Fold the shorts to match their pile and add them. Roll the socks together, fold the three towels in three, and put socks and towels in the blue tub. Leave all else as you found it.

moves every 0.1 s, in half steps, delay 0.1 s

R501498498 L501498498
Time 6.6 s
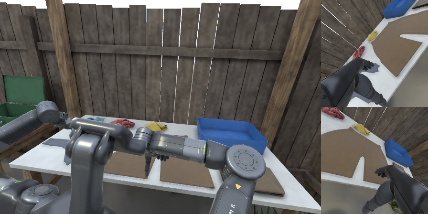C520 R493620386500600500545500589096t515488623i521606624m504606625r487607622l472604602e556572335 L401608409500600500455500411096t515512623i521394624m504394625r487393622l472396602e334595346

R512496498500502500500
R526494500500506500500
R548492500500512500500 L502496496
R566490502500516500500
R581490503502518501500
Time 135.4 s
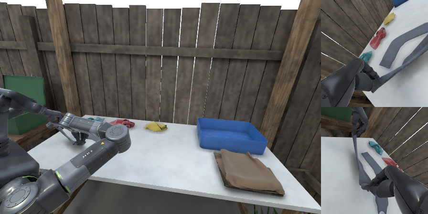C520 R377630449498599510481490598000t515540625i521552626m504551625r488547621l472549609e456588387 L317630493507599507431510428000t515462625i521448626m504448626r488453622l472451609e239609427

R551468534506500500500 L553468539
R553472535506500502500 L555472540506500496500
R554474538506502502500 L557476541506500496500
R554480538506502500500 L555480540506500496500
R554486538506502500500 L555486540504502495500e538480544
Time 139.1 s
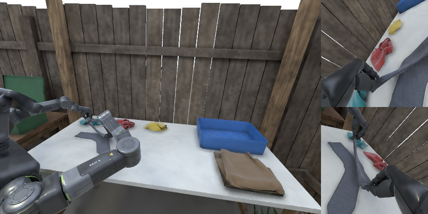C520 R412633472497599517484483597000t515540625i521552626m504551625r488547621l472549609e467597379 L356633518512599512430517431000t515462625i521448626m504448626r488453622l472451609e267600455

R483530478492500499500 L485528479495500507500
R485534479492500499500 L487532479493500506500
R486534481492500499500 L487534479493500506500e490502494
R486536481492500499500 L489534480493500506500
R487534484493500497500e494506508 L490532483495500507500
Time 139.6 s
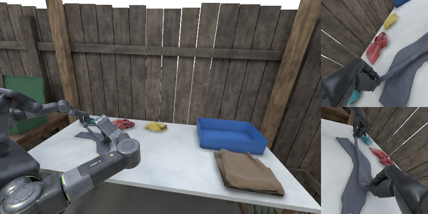C520 R408642467498600509484491598000t515540625i521552626m504551625r488547621l472549609e467600380 L351642513507600506429510430000t515462625i521448626m504448626r488453622l472451609e263602453

R487534484494500498500e495506507 L489534485495500507500
R489534485494500500500 L489536485496500505500
R490534487494500500500 L491534485496500505500
R492532488494500500500 L492530488496500505500
R493526491494500500500 L495524491
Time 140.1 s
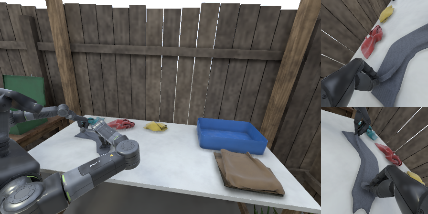C520 R405651464499600503484497599000t515540625i521552626m504551625r488547621l472549609e466603381 L348651510502600502429504430000t515462625i521448626m504448626r488453622l472451609e262604452

R497518492 L497518492497500503500
R498508495 L499510493
R500502496
hold
hold
R498498495 L498496495
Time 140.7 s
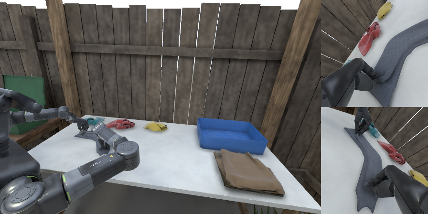C520 R404654463500600502484498599000t515540625i521552626m504551625r488547621l472549609e465604382 L348654509501600501429502430000t515462625i521448626m504448626r488453622l472451609e262605452

R495498491 L496496494
R492498488 L492496488
R490498487 L488496486
R490498487 L488496486
R491498490 L493498491
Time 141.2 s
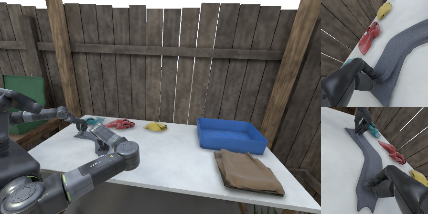C520 R402654461500600502484498599000t515540625i521552626m504551625r488547621l472549609e465604382 L346654507501600501429502430000t515462625i521448626m504448626r488453622l472451609e259605450

hold
L500498496
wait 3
R500496494t505534483i498482492m501494496r499503501l499503501 L499496497t504465482i498519491m500508495r500497500l499497501
R501496492t502510495i499501499m500509500r499513502l497514502 L496496494t502489494i499500499m500492499r499485502l497488502
R502496490t501482500i500524501m500524501r498530502l498527502 L495494491t500517499i500477501m500480500r499467502l499470501
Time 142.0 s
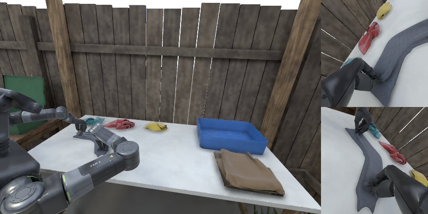C520 R402654460499600502484498599000t515540625i521552626m504552625r487549622l472550610e466604381 L345654506501600501429501430000t515462625i521448626m504448626r487451622l472449610e258605450

R502496490t500471500i500531500m500528501r500528500l500528500 L495494491t500529500i500472500m501475501r499469499l501469499
R502496490t500466500i500526498m500522499r501518499 L496496494t500533501i500473499m500481500r501479498
R503496493t500482499i500512498m500512499r502509498l502510498 L496496494t500517500i500486498m500486499l502490498
R501496492t500494499r501506499l502507498 L497496492i500495499m500493499l501496499
R502496490 L497494492
